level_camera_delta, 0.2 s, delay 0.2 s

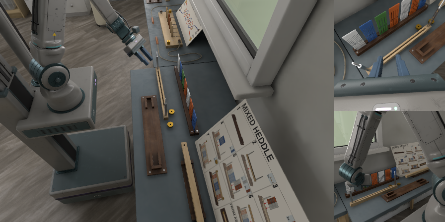R -100 650 823, 64 69 -32, -45 0 -89, 30. Camera 790, -1 79 61, 100 1 0

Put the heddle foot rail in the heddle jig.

R539526440501570501500
